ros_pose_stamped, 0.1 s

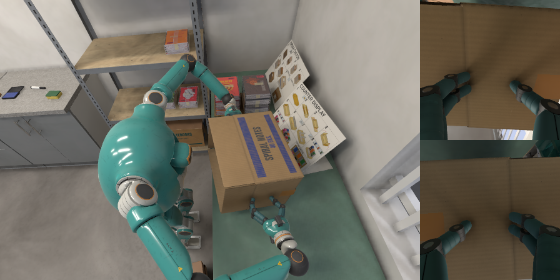R 468 -219 211, -19 94 -28, -98 -16 12, 60, tips 0 -39 146, 12 38 146, -12 38 147. L 422 166 210, 11 -99 1, 99 11 -11, 63, tips 0 41 145, 12 -40 147, -12 -38 146. Base. Camera 315 -542 1015, -4 63 -78, 100 -5 -9
right_pose: {position: {x: 0.4680, y: -0.2186, z: 0.2107}, orientation: {x: -0.588, y: 0.544, z: 0.486, w: 0.349}}
right_gripper: {position: 0.0599}
right_thumb: {thumb_x: 0.0000, thumb_y: -0.0390, thumb_z: 0.1455}
right_index: {index_x: 0.0115, index_y: 0.0380, index_z: 0.1464}
right_middle: {middle_x: -0.0115, middle_y: 0.0380, middle_z: 0.1465}
left_pose: {position: {x: 0.4224, y: 0.1657, z: 0.2096}, orientation: {x: 0.439, y: 0.550, z: -0.501, w: 0.503}}
left_gripper: {position: 0.0630}
left_thumb: {thumb_x: 0.0000, thumb_y: 0.0412, thumb_z: 0.1454}
left_index: {index_x: 0.0115, index_y: -0.0396, index_z: 0.1466}
left_middle: {middle_x: -0.0115, middle_y: -0.0381, middle_z: 0.1464}
base: {forward: 0.0000, left: 0.0000, turn_left: 0.000}

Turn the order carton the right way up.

right_pose: {position: {x: 0.4600, y: -0.2139, z: 0.2100}, orientation: {x: -0.547, y: 0.576, z: 0.526, w: 0.304}}
right_gripper: {position: 0.0611}
right_thumb: {thumb_x: 0.0000, thumb_y: -0.0393, thumb_z: 0.1458}
right_index: {index_x: 0.0115, index_y: 0.0381, index_z: 0.1463}
right_middle: {middle_x: -0.0115, middle_y: 0.0396, middle_z: 0.1464}
left_pose: {position: {x: 0.4228, y: 0.1607, z: 0.2096}, orientation: {x: 0.395, y: 0.582, z: -0.546, w: 0.455}}
left_gripper: {position: 0.0646}
left_thumb: {thumb_x: 0.0000, thumb_y: 0.0420, thumb_z: 0.1455}
left_index: {index_x: 0.0115, index_y: -0.0386, index_z: 0.1465}
left_middle: {middle_x: -0.0115, middle_y: -0.0411, middle_z: 0.1474}
